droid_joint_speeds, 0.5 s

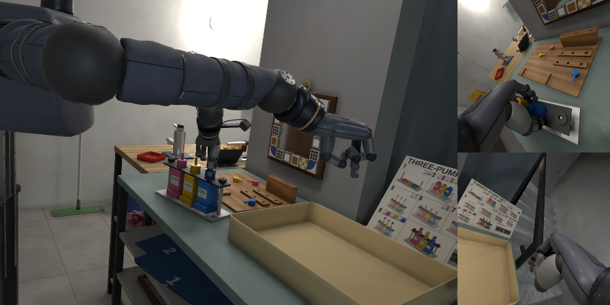R joints 91 62 -93 96 41 -41 59, 688 -332 297, 43 1 -90, 90 -1 43, 0, tips 21 44 80, 18 47 124, 6 44 75, -10 40 66, -22 39 60. L joints 93 21 -113 104 78 -105 166, 468 143 139, 0 0 -100, -14 -99 0, 39, tips 15 -20 124, 24 -74 125, 6 -74 125, -10 -40 66, -22 -39 59. Torso joints 788. Base. Camera 357 -963 456, 14 97 -22, 99 -11 12

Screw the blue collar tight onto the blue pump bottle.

[0.00, 0.00, 0.00, 0.00, 0.00, 0.00, 0.00, 1.00, 0.000, 0.000, 0.000, 0.000, 0.000, 0.000, 0.000, 0.000, 0.000, 0.000, 0.000, 0.000, 0.000, 0.000, 0.000, 0.00, 0.01, 0.00, 0.01, -0.01, 0.01, -0.03, 0.69, 0.000, -0.009, 0.000, 0.000, 0.008, 0.000, 0.000, 0.007, 0.000, 0.000, 0.000, 0.000, 0.000, 0.000, 0.000, 0.000, 0.000, 0.000, 0.000]
